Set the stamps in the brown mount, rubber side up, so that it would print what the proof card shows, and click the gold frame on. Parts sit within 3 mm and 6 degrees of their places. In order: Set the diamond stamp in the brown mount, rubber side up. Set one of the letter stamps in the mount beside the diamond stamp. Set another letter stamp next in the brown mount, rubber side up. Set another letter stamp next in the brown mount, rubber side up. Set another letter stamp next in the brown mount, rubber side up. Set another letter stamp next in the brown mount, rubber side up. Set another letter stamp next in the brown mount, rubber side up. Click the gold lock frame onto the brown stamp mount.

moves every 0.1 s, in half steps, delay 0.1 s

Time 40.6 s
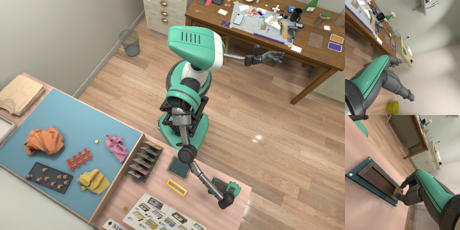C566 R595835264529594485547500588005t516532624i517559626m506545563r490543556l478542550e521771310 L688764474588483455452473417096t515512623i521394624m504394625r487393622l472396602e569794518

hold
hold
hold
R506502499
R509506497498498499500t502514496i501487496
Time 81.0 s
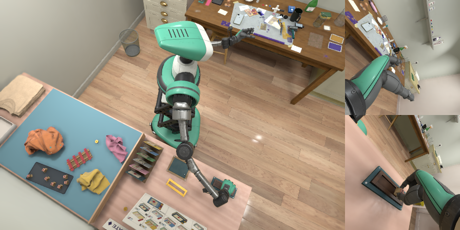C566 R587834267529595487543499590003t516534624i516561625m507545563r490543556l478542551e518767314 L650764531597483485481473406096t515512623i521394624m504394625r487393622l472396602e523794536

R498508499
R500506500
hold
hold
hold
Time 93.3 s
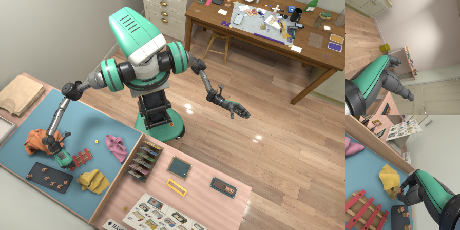C566 R343808304499597476574485435005t515532624i516559625m506545563r490543556l478542551e339764409 L602764365530483406407473476096t515512623i521394624m504394625r487393622l472396602e549794480

R549470531503472499500
R536474522502478501500
R526480515500484500500
R514488507
R506496502501496498500t503518494
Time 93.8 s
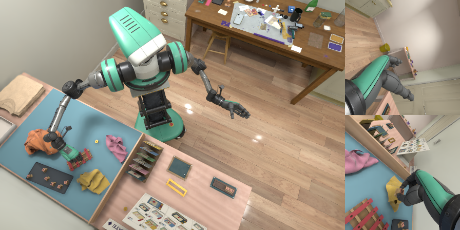C566 R354802311503597477586486451005t515532624i516559625m506545563r490543556l478542551e338764413 L602764365530483406407473476096t515512623i521394624m504394625r487393622l472396602e549794480

hold
R500500500
hold
B503502503
B507504507
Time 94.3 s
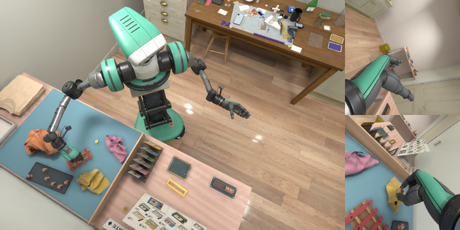C566 R354801311504597478586485452005t516532624i516559625m506545563r490543556l478542551e338764412 L602764365530483406407473475096t515512623i521394624m504394625r487393622l472396602e549794480

B512507513
B517511518
B522514523
B526517528
B530520533
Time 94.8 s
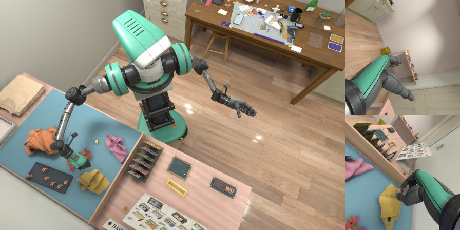C566 R370801298506597478589485457005t516532624i516559625m506545563r490543556l478542551e347764401 L614764368536483408409473470096t515512623i521394624m504394625r487393622l472396602e554794480

B534522537
B537524540
B540527544
B542529547
B544530549
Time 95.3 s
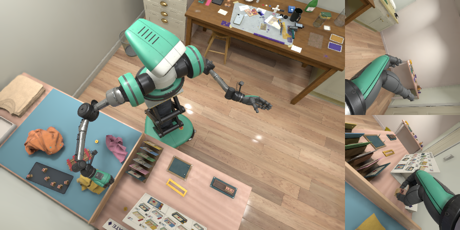C566 R411802273509597479595485471005t516532624i516559625m506545563r490543556l478542551e372764373 L642763378549483414414473457096t515512623i521394624m504394625r487393622l472396602e566794480

B546531551
B547532552
B547532552
B547532552
B547532552
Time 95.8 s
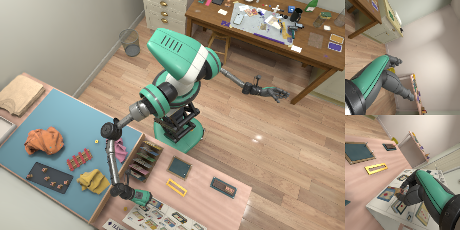C566 R469802251512597481598486489005t516532624i516559625m506545563r490543556l478542551e410764341 L676764397564483425424473441096t515512623i521394624m504394625r487393622l472396602e581794483

B547532551
B545530550
B543529547
B540527544
B537525541
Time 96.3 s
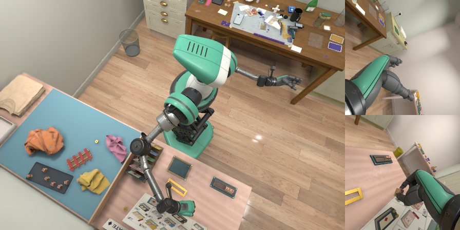C566 R528802240515597484599486508005t516532624i516559625m506545563r490543556l478542551e454764318 L705764422577483438436473428096t515512623i521394624m504394625r487393622l472396602e595794489

B534522538
B531520534
B527517529
B522514524
B517511519
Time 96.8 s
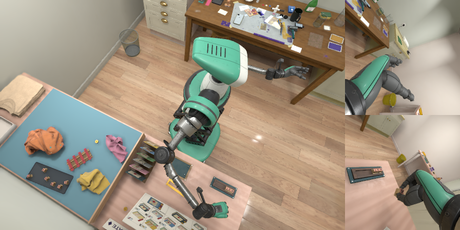C566 R569801239517598486597486520005t516532624i516559625m506545563r490543556l478542551e488764306 L721764442584483448446473421096t515512623i521394624m504394625r487393622l472396602e605794494

B513508514
B508505508
hold
hold
hold
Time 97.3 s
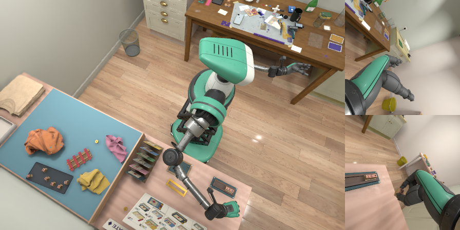C566 R580801239518597487596486523005t516532624i516559625m506545563r490543556l478542551e500764303 L726764447586483451448473419096t515512623i521394624m504394625r487393622l472396602e608794497

hold
hold
R503498502
R502490508500496500500
R503484517500492500500
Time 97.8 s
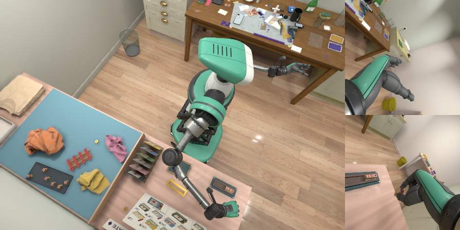C566 R580801240518597487596486524005t516532624i516559625m506545563r490543556l478542551e499764303 L725764447586483451448473419096t515512623i521394624m504394625r487393622l472396602e608794496

R506498531500486500500
R509520543500480500500
R512540552502472501500
R512550552502468501500
R507552549500466500500
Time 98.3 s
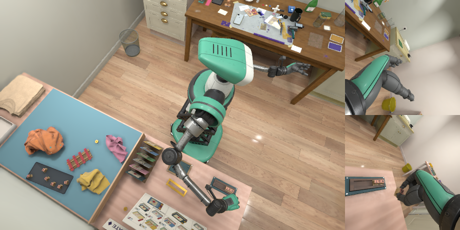C566 R582805250520598490590486541005t516532624i516559625m506545563r490543556l478542551e499766305 L725764447586483451448473419096t515512623i521394624m504394625r487393622l472396602e608794496

R502548543499466502500t502518494i503485495e502498497
R497546539499468502500
R495546535499468502500
R495542535499466502500
R496538531499466502500
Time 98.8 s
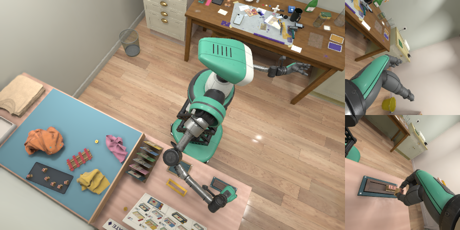C566 R582818261521598495574487566004t516533624i517560626m506545563r490543556l478542551e500767305 L725764447586483451448473419096t515512623i521394624m504394625r487393622l472396602e608794496

R498532528497468501500
R501526527497468501500
R503524524500470500500
R505526518502474501500e515486481
R505530511500482500500
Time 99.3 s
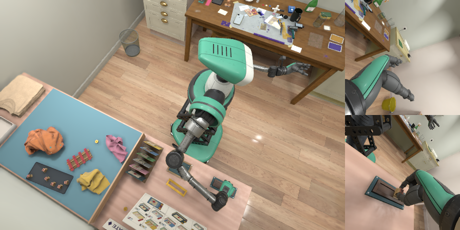C566 R582826269521598500552488585004t516533624i517560626m506545563r490543556l478542551e503766302 L725764447586483451448473419096t515512623i521394624m504394625r487393622l472396602e608794496

R503532507500490500500
R501522503
hold
hold
hold
R506506499501500498500
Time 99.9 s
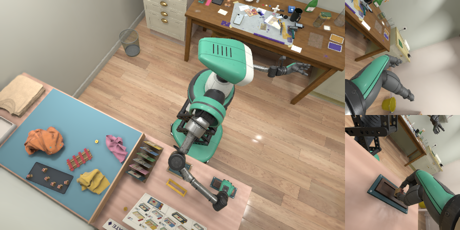C566 R582832270521598502546488588004t516533624i517560626m506545563r490543556l478542551e506766299 L725764447586483451448473419096t515512623i521394624m504394625r487393622l472396602e608794496

R509514497502500497500
R508514496502500497500
R503510499
R500508500
R500508500
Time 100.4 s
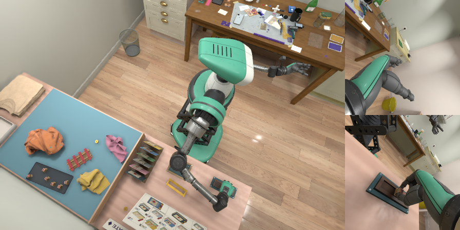C566 R584834269523597503546486588004t516533624i517560626m506545563r490543556l478542551e508768299 L725764447586483451448473419096t515512623i521394624m504394625r487393622l472396602e608794496

hold
hold
hold
R503502499503500499500
R505504496504500501500t502513496i501488496
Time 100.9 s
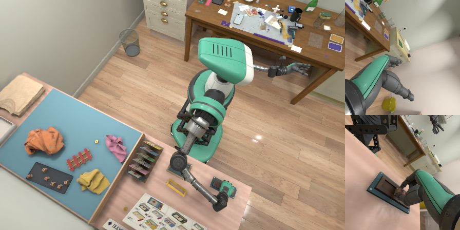C566 R584835269523597503546486588004t516533624i517560626m506545563r490543556l478542551e508768299 L725764447586483451448473419096t515512623i521394624m504394625r487393622l472396602e608794496

R505504496t501504499i500496499
Rt500499500i500501500
Ri500501500
Rt500498500i500502500
Rt500498500i500502500
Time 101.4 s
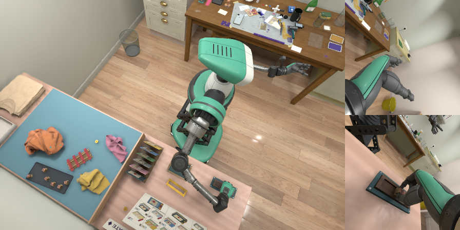C566 R584836269522597505546485587007t516531624i517561626m506545563r490543556l478542551e510769298 L725764447586483451448473419096t515512623i521394624m504394625r487393622l472396602e608794496

Rt500496500i500503500
Rt500498500i500504500m500499503r500499502l500499501
Rt499499500i499503500m500499507r500500504l501498505
Rm500498507r500499505l500499503
R500496500t499499500i499502499m500500503r500499503l501498503
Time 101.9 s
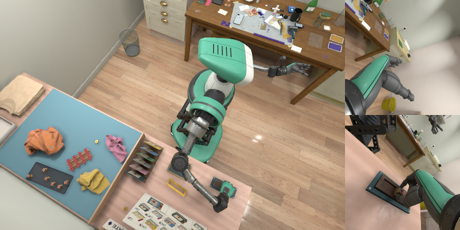C566 R585836269522597505546485588012t516528624i516566626m507544566r490542558l478541553e510769298 L725764447586483451448473419096t515512623i521394624m504394625r487393622l472396602e608794496

R500482500t499497500i499503499m500500502r500497504l501498503
R500466500500502500500t500497500m500500502
R502452494500506500500m500499503r500499503
R505446486501514498500m500500502r500500502l500500502e486480500
R507450473499522497500m500500502
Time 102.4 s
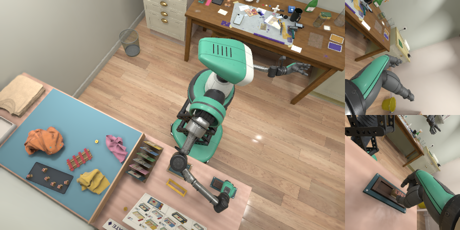C566 R585830268523597504548485587016t515525624i515569625m507543571r490540564l479538558e508766298 L725764447586483451448473419096t515512623i521394624m504394625r487393622l472396602e608794496

R509456460498530499500r500500502
R506454446497532498500i500499500m500501502l500501501
R504448442495532497500
R502452448495534497500
R502458458497534498500
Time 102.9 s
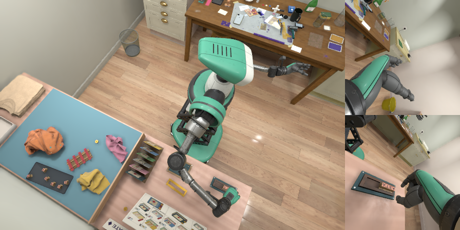C566 R587817257525597496568485572016t515525624i515569625m507543574r490540566l479539560e506764299 L725764447586483451448473419096t515512623i521394624m504394625r487393622l472396602e608794496

R502464465497530498500
R503470471499526497500
R503478478501520498500e494494501
R503484482500514500500
R501490491498508499500
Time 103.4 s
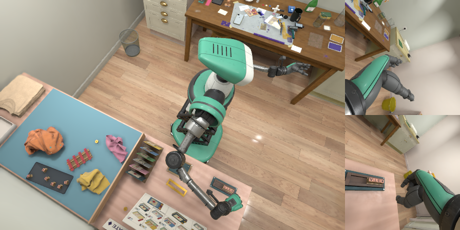C566 R587808247525596489584485552016t515525624i515569625m507544574r490540566l479539560e504764300 L725764447586483451448473419096t515512623i521394624m504394625r487393622l472396602e608794496

hold
hold
hold
B499499499
B495497495
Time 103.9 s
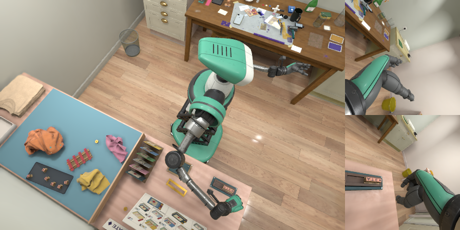C566 R588807246525596487585485550016t515525624i515569625m507544574r490540566l479539560e503764300 L725764447586483451448473419096t515512623i521394624m504394625r487393622l472396602e608794496

B490494489
B485491482
B481487476
B476484471
B471482466
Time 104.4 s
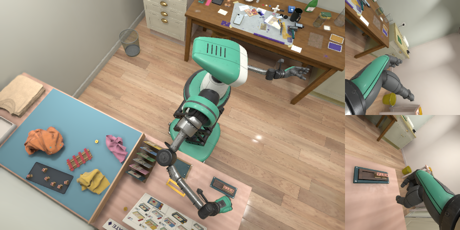C566 R570807245524596486588485544016t515525624i515569625m507544574r490540566l479539560e491764303 L719764437583483446444473422096t515512623i521394624m504394625r487393622l472396602e606794494

B467480461
B464478457
B460476453
B457474450
B455473447
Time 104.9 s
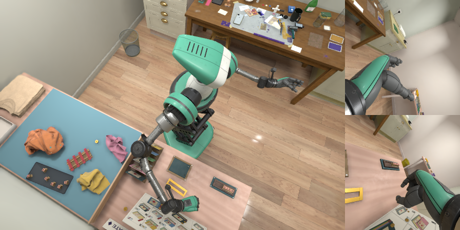C566 R522807246521596482594485530016t515525624i515569625m507544574r490540566l479539560e456764315 L700764413573483434432473432096t515512623i521394624m504394625r487393622l472396602e597794487

B454472446
B453472444
B452472444
B452472443
B453472444
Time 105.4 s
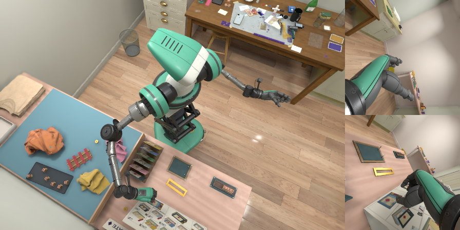C566 R461807258518596478598484510016t515525624i515569625m507544574r490540566l479539560e411764339 L669764386558483421420473447096t515512623i521394624m504394625r487393622l472396602e584794479

B454472446
B456473449
B459475451
B462477454
B465478458
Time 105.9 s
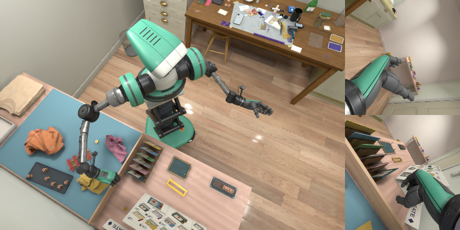C566 R407807281513596475598484491016t515525624i515569625m507544574r490540566l479539560e373764371 L635763366542482411411473463096t515512623i521394624m504394625r487393622l472396602e570794474

B468480463
R501500498 B472483468
B477486473
B482489478
B487492484
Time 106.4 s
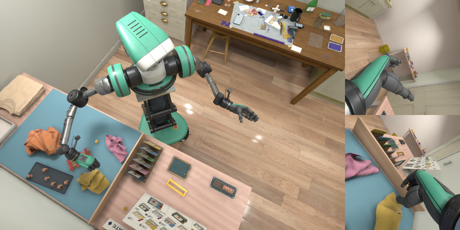C566 R375807301510596474597484479016t515525624i515569625m507544574r490540566l479539560e351764396 L612763358531482406407473475096t515512623i521394624m504394625r487393622l472396602e560794473

B493495490
hold
hold
hold
hold
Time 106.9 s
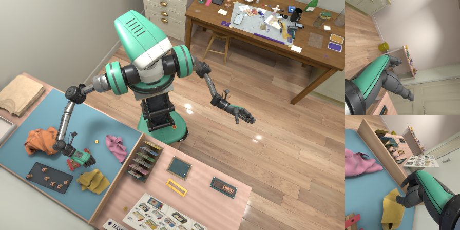C566 R370807305509596474596484477016t515525624i515569625m507544574r490540566l479539560e346764403 L608764356528483406407473477096t515512623i521394624m504394625r487393622l472396602e557794472

hold
hold
hold
hold
R500498500
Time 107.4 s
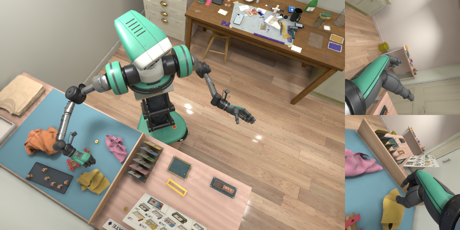C566 R370807305509596474596484477016t515525624i515569625m507544574r490540566l479539560e346764403 L608764356528483406407473477096t515512623i521394624m504394625r487393622l472396602e557794472

R492488497500504500500
R485480494500510500500
R472488488497516501500
R461504483497524501500
R450520477497530501500
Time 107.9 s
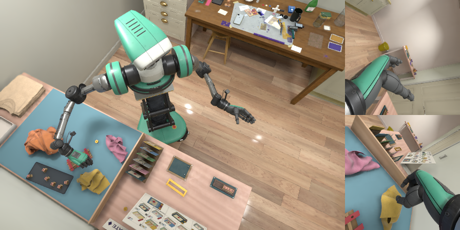C566 R365805303507596472594484469016t515525624i515569625m507544574r490540566l479539560e346764403 L608764356528483406407473477096t515512623i521394624m504394625r487393622l472396602e557794472

R443528473499534502500
R439530472498536503500e500500500
R437526471498536503500e498496499
R436524470498536503500e499496494
R435526467498538503500e501498488
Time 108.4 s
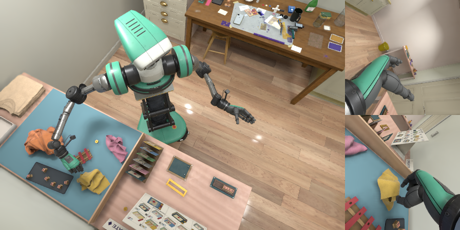C566 R349811296496595470580485441016t515525624i515569625m507544574r490540566l479539560e346764403 L608764356528483406407473477096t515512623i521394624m504394625r487393622l472396602e557794472

R434532466498538503500e503496482
R432536465498536503500
R432538465498536503500
R436536466496536502500
R448526466496536502500
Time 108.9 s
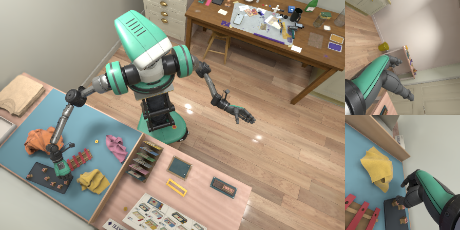C566 R331821287484595472556486418016t515525624i515569625m507544574r490540566l479539560e347764397 L608764356528483406407473477096t515512623i521394624m504394625r487393622l472396602e557794472

R457516468497536505500
R466510472497534505500
R475510476498528503500e500484478
R485520483498520503500
R491526489498514503500
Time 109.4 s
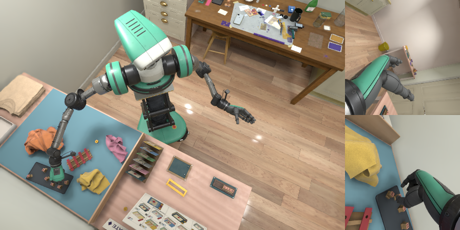C566 R321825280474594476531485406016t515525624i515569625m507544574r490540566l479539560e349762390 L608764356528483406407473477096t515512623i521394624m504394625r487393622l472396602e557794472

R496522495
hold
hold
hold
hold
R496516499500498500500
